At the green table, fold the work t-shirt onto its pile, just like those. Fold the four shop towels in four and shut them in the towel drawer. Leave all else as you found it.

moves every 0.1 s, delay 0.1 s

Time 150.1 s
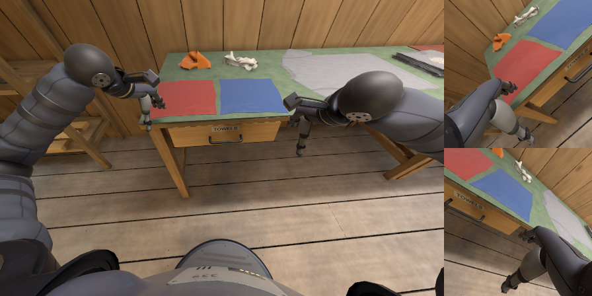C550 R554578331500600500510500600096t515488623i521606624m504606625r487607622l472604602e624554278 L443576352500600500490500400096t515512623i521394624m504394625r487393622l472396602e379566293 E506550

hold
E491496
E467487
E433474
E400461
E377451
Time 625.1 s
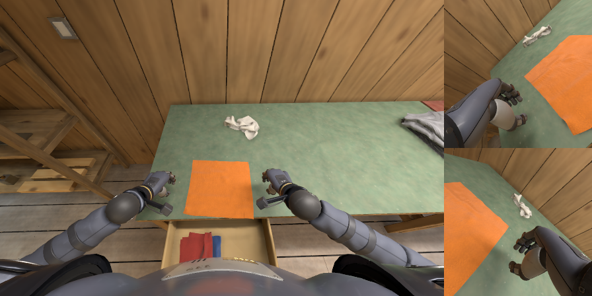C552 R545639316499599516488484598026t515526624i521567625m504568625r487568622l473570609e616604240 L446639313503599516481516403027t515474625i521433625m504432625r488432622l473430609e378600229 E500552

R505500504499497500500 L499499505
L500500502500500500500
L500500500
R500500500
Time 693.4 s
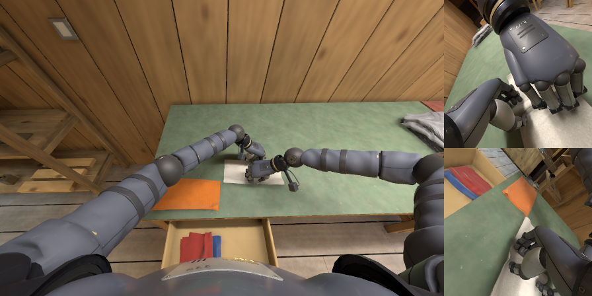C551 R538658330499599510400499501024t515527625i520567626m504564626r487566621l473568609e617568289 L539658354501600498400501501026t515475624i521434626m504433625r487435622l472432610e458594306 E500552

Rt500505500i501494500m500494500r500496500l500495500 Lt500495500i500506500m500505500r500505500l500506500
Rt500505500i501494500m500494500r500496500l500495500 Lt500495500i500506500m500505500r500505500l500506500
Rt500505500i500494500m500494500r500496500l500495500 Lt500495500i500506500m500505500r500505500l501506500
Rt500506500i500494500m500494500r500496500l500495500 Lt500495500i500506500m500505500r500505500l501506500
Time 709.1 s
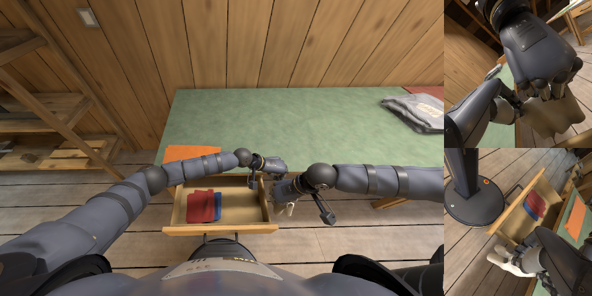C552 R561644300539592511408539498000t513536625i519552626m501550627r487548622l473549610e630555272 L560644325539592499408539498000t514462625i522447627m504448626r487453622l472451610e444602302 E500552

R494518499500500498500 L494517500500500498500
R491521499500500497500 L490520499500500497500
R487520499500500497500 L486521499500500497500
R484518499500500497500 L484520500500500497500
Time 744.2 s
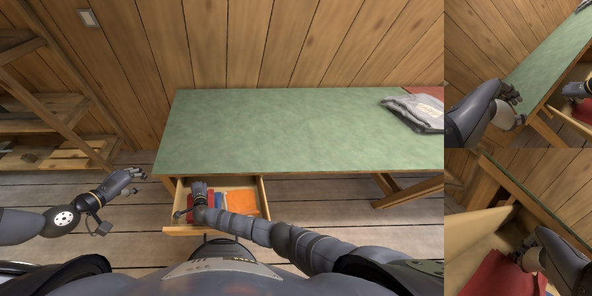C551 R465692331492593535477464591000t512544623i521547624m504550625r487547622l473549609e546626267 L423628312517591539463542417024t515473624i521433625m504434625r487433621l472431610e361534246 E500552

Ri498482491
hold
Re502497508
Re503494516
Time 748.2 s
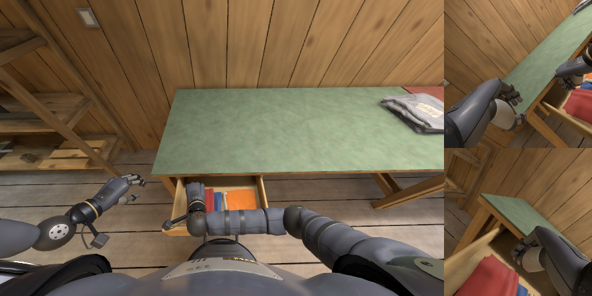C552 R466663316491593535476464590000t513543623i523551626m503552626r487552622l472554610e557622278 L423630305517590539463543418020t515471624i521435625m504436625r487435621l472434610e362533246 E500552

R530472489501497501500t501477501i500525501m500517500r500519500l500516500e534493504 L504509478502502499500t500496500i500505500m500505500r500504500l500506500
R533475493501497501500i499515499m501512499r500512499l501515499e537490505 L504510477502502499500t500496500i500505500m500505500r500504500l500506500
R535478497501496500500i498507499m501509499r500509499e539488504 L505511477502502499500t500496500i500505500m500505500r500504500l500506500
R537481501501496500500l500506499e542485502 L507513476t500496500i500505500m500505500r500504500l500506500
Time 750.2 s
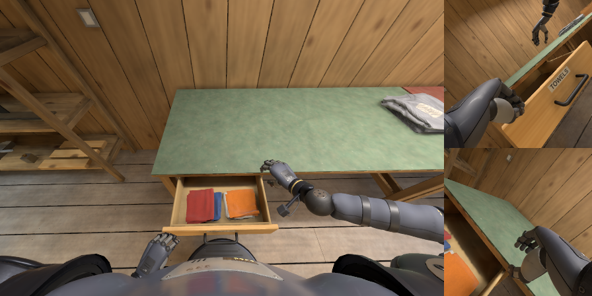C552 R548639325482591538460458581040t515519624i521574625m504575625r487575622l472577609e632572257 L456665268528579555464562430000t515458624i521448626m504451625r488449621l472447610e371588223 E500552

R542500507 L519528500505497497500
R540501505 L516528501505497497500
R535500503 L514525503505497498500
R528500503 L510521504504498498500
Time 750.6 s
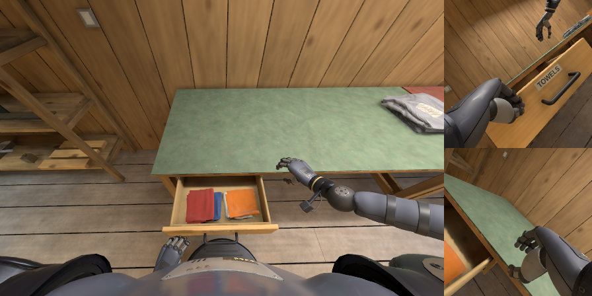C551 R566638328482591538460458581040t515519624i521574625m504575625r487575622l472577609e636561247 L464677269529572563470569435000t515458624i521448626m504451625r488449621l472447610e385605217 E500552

R521500502 L507516503503498498500
R513500501 L504510502502499499500
L502504501
hold
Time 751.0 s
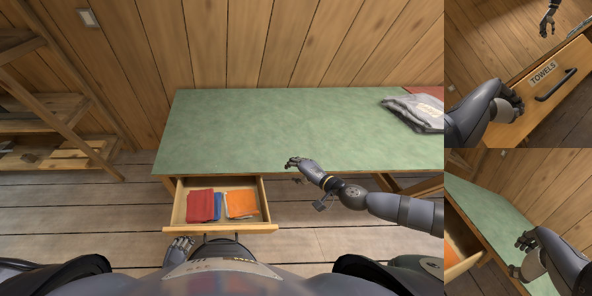C552 R572638328482591538460458581040t515519624i521574625m504575625r487575622l472577609e637558245 L466682270529569566472572437000t515458624i521448626m504451625r488449621l472447610e389609217 E500552

hold
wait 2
L500501505501498500500
L500502510502497499500
L500502516503496499500
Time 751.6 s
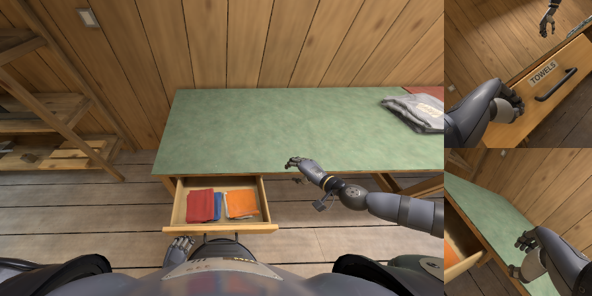C551 R572638328482591538460458581040t515519624i521574625m504575625r487575622l472577609e637558245 L466682271528569567473573437000t515458624i521448626m504451625r488449621l472447610e391610218 E500552

L500502520503495499500
L500501524504495499500
L498502530504495499500
L498503534503496498500
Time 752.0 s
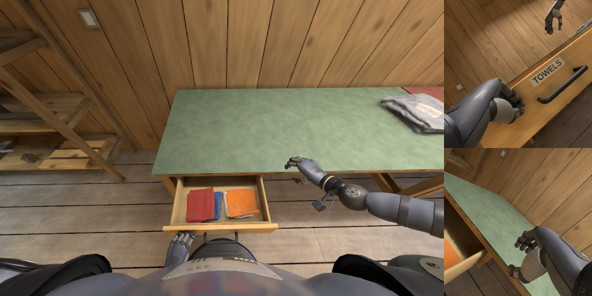C551 R572638329482591538460458581040t515519624i521574625m504575625r487575622l472577609e637558246 L467682278525565572478576439000t515459624i521449626m504454624r489456619l473448609e394614220 E500552

L497503535503496499500m500497501
L497503534503497499500t500496498
L497503532502497499500
L497503533502497499500
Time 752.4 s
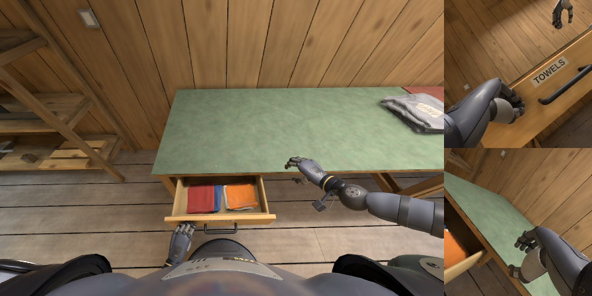C551 R572638329482591538460458581040t515519624i521574625m504575625r487575622l472577609e636558246 L466682286522561576482579442000t515459624i521449626m504454623r489455619l472447610e397616222 E500552

L497503533502497499500
L497503534502497499500
L497503533502497499500
L497503533502497499500m499496502
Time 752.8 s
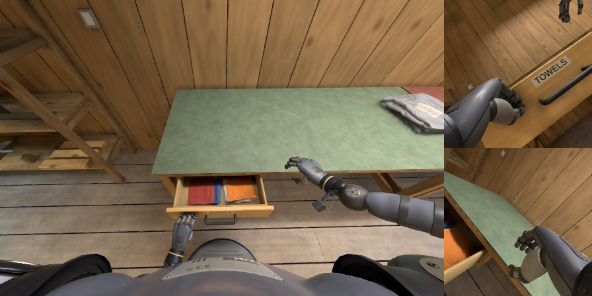C551 R572638329482591538460458581040t515519624i521574625m504575625r487575622l472577609e636558246 L466682296520557580486582444000t515460624i521449625m505454623r489454619l472447610e400619225 E500552

L497503533502497499500
L496503533502497499500
L496503533502497499500
L496503533503497499500t501496499r499496502
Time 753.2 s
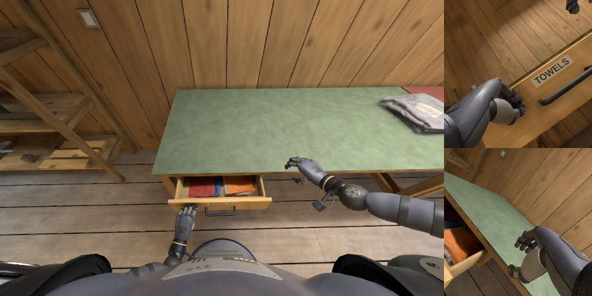C551 R572638329482591538460458581040t515519624i521574625m504575625r487575622l472577609e636558246 L466683307517553583489585448000t515460624i521450625m504454623r488453620l472447610e405623231 E500552

L496503533503496500500
L496503533502496500500
L496502533502497500500
L496502533502497499500t500496498
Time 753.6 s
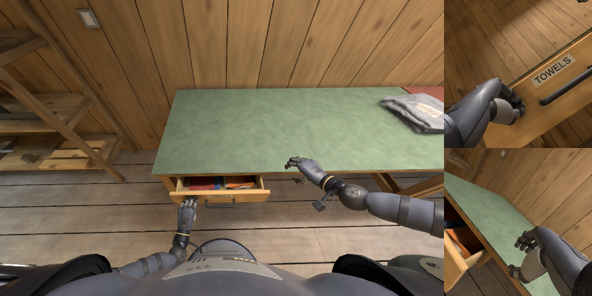C551 R572638329482591538460458581040t515519624i521574625m504575625r487575622l472577609e636558246 L466683316513549586492587451000t515461624i521451625m504454623r488452620l472447610e409625236 E500552

L496502533502497499500i500499500
L496502533
L495502533501498500500
L495502531501498500500
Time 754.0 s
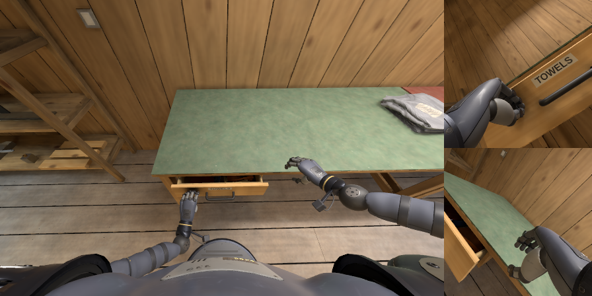C551 R572638329482591538460458581040t515519624i521574625m504575625r487575622l472577609e636558246 L466683325511547588494588453000t514461624i521452624m504454623r488452620l472447610e413626240 E500552

L496502528501498500500t501496499
L496502523i501498501
L496501519
L496501515500499500500
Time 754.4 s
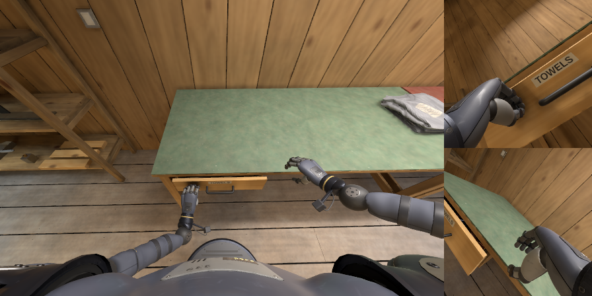C551 R572638329482591538460458581040t515519624i521574625m504575625r487575622l472577609e636558246 L466683333510545589495589455000t514461624i521452624m504454623r488452620l472447610e416627245 E500552

Lt500497498
Li500497501
hold
Lm500497502
L496501511
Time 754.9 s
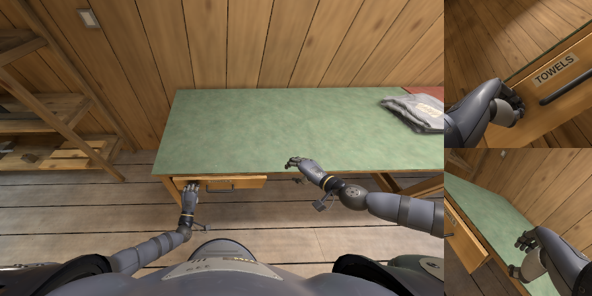C551 R572638329482591538460458581040t515519624i521574625m504575625r487575622l472577609e636558246 L466683334510545589496589455000t514462623i521453624m504454623r488452620l472447610e416627246 E500552

L496501512
L496501514
L496501515
L496501515
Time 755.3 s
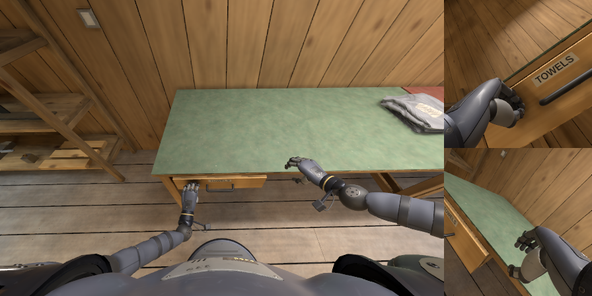C551 R572638329482591538460458581040t515519624i521574625m504575625r487575622l472577609e636558246 L466683335510545589496589455000t514462623i521453624m504454623r488452620l472447610e416628246 E500552

L497501514t500497499i501496502
L497501513
hold
hold
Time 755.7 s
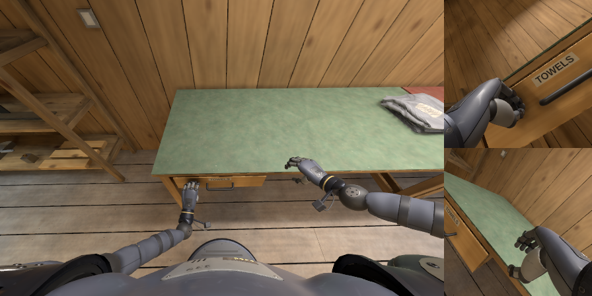C551 R572638329482591538460458581040t515519624i521574625m504575625r487575622l472577609e637558246 L466683337510545589496589455000t514462623i521453624m504454623r488452620l472447610e417628247 E500552

R500501502 L497502510
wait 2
L497501510t500497499
L497501512
L497502513
L497502515
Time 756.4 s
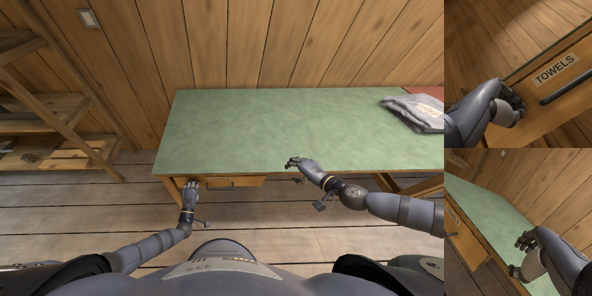C551 R572638329482591538460458581040t515519624i521574625m504575625r487575622l472577609e637558246 L466683337510545589496589455000t514463623i521453624m504454623r488452620l472447610e417628248 E500552

L497502514i501495502
L497502514
L497501513
L497501512
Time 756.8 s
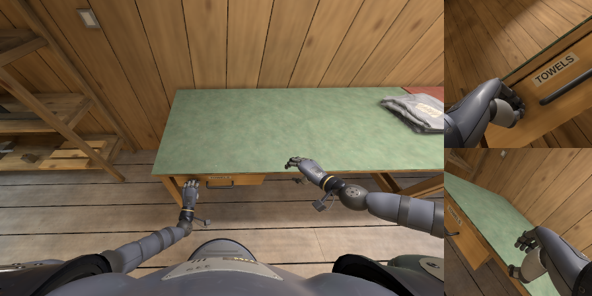C551 R572638329482591538460458581040t515519624i521574625m504575625r487575622l472577609e637558246 L466683339510545589496589455000t514463623i521453624m504454623r488452620l472447610e418628249 E500552

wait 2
L497502511
Lt500497499i501494502
L497502512
L497502513
L497502514i501494502
hold
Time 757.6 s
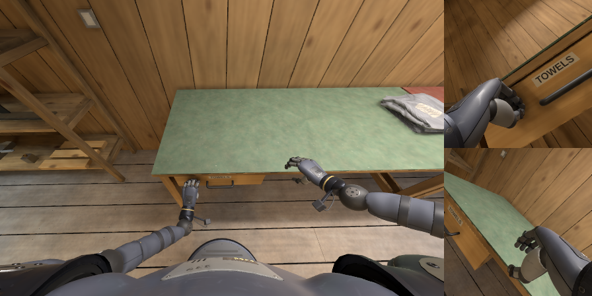C551 R572638329482591538460458581040t515519624i521574625m504575625r487575622l472577609e637558246 L466683340510545589496589455000t514463623i521454624m504455623r488452620l472447610e418628250 E500552

hold
L497502507t500497499
L497502499
L497501488
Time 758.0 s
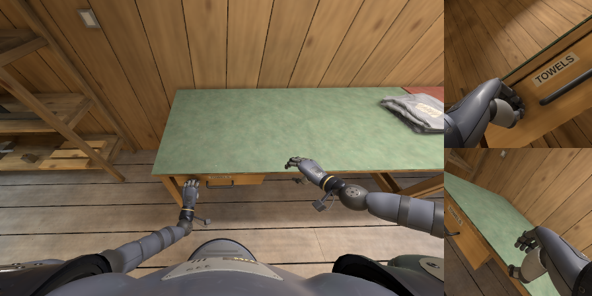C551 R572638329482591538460458581040t515519624i521574625m504575625r487575622l472577609e636558246 L466683339509545589496589455000t514462623i522452624m504454623r488451621l472447610e418628249 E500552

L497499479499501501500m500498501
L499499482t501487495i499506497m500502498
L500499492t503475489i498513494m501506497
Lt504471485i498516492m501508496
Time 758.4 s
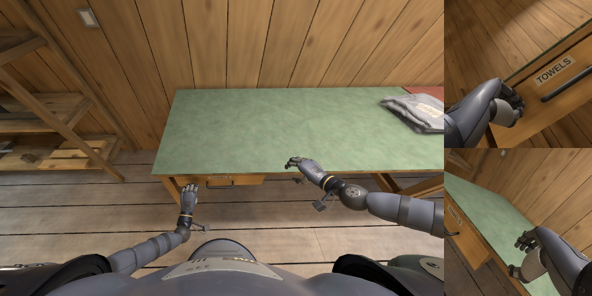C551 R573638329482591538460458581040t515519624i521574625m504575625r487575622l472577609e637558245 L465683333509546588495589454000t514458621i522450625m504451624r487449622l472447610e415627245 E500552

Lt502481491i498510495m500505497
Lt501492496i500506498m499504498
Lt501500499i504503499m499501499
L499499493t500504500i501499500m500498500r500497500l500498500e498499492
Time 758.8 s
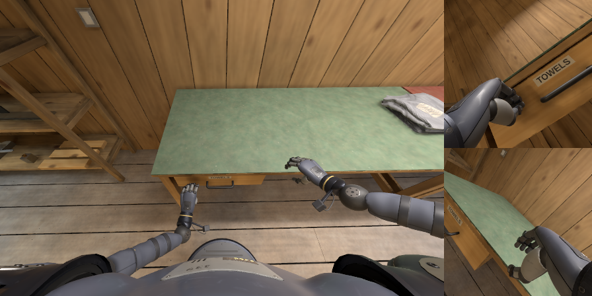C552 R573638328482591538460458581040t515519624i521574625m504575625r487575622l472577609e637558245 L465683332510546588495589454000t514454620i522449625m503451625r487449622l472447610e415627244 E500552

L498499482499501500500t500516502i502489502m499492501r499488501l499493501e492497485
L496497473497503500500t499528503i501476502m499480502r500477501l500483501e484494481
L493494471496504500500t500529503i501475501m500478501r501482500l500481500
L489492473495504501500t500519501i499483499m501485499r501490499l501483499
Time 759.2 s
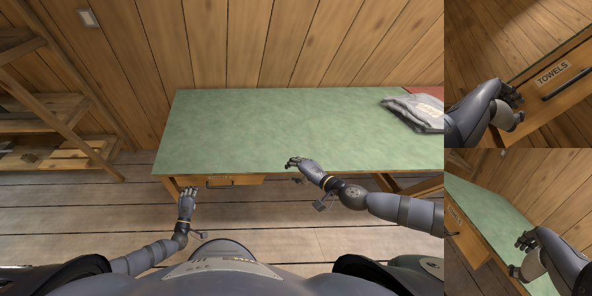C552 R572639328482591538460458581040t515519624i521574625m504575625r487575622l472577609e637558245 L463682323512550586493587451033t513478623i524428627m503433626r487430622l472432611e408625237 E500552

L486490476494505501500t501507500i498493499m501489499r500493499l501489499
L484488478493505501500r500494500
L482487480492506501500t501499501
L481487482492506502500i499500500m500499500
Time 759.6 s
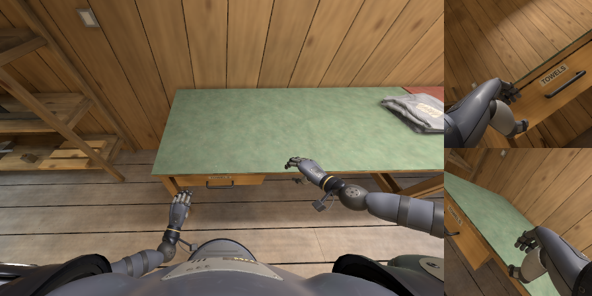C552 R572639328482591538460458581040t515519624i521574625m504575625r487575622l472577609e637558245 L458678314517557580488582444048t514485623i522422626m504423625r488424622l473421610e398619232 E500552

L482488485493505502500i500501500
L486490489494504501500t500499500
L490492493495504501500
L494495496
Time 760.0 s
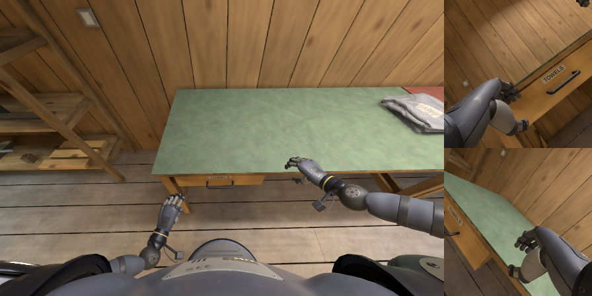C552 R573639328482591538460458581040t515519624i521574625m504575625r487575622l472577609e637558245 L451674308521566573482576437047t514484624i522422626m504423625r488423622l473421610e386609229 E500552

L497498498t500499500i499501499
L499500499500500500500
L500500500
hold
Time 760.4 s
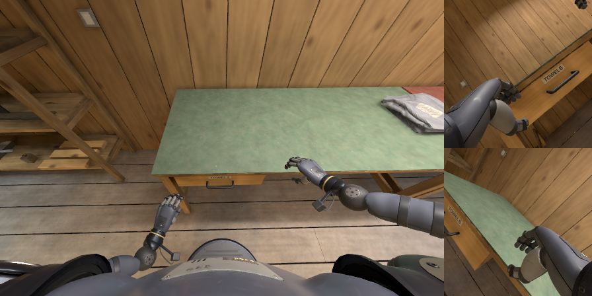C552 R572639328482591538460458581040t515519624i521574625m504575625r487575622l472577609e637558245 L450673307521567571481575436046t515484624i521423625m504423625r488423622l473421610e383606229 E500552

hold
hold
hold
hold
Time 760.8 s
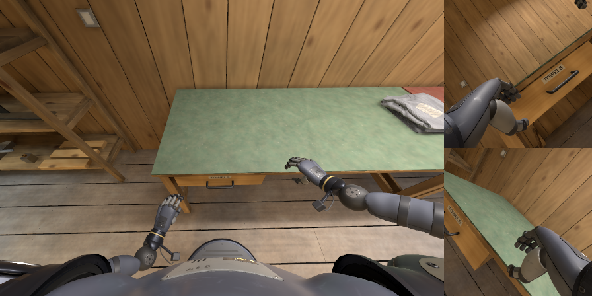C552 R573639328482591538460458581040t515519624i521574625m504575625r487575622l472577609e637558245 L450673307521567571481575436045t515483624i521423625m504423625r488423622l473421610e383606229 E500552

hold
hold
hold
hold
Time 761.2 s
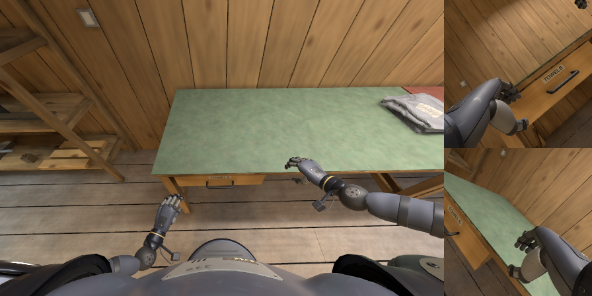C552 R573639328482591538460458581040t515519624i521574625m504575625r487575622l472577609e637558245 L450673307521567571481575436045t515483624i521423625m504423625r488423622l473421610e383606229 E500552

done
